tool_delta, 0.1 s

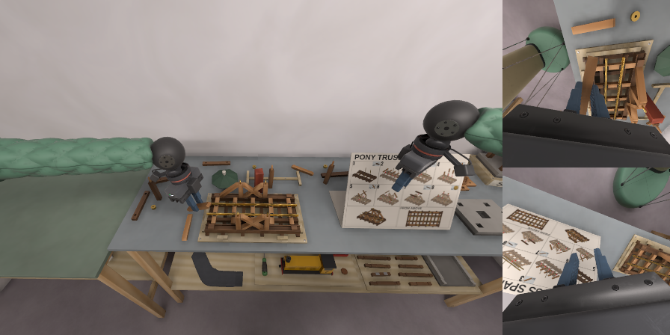R 438 434 387, 0 100 0, -85 0 -52, 30. L -179 536 389, 20 98 -8, 37 0 93, 17. Base. Head 1 43. Camera 1596, 0 69 73, 100 0 0

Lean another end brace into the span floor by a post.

R500500500 L473510508496490485483 B500500500 E499500
